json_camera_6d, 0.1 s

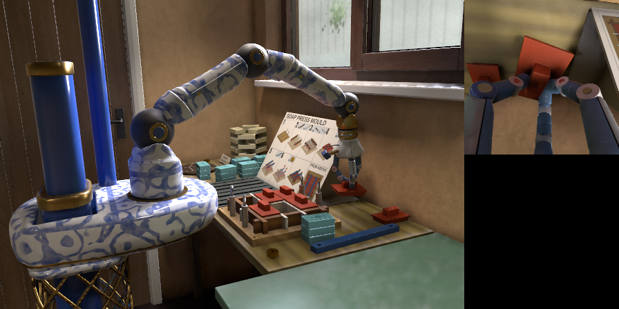R 380 85 1295, 13 94 32, 5 -33 94, 14, tips 0 -25 147, 10 6 143, -3 7 146. Base. Camera 468, -4 -98 -21
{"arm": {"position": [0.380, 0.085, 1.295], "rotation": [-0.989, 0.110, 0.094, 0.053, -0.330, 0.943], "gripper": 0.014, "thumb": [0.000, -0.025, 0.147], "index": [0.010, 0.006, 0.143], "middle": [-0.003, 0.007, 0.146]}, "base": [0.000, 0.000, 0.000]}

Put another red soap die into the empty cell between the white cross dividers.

{"arm": {"position": [0.361, 0.069, 1.270], "rotation": [-0.966, 0.065, 0.250, 0.219, -0.308, 0.926], "gripper": 0.000, "thumb": [0.000, -0.009, 0.140], "index": [0.005, 0.001, 0.140], "middle": [0.004, -0.010, 0.138]}, "base": [0.000, 0.000, 0.000]}
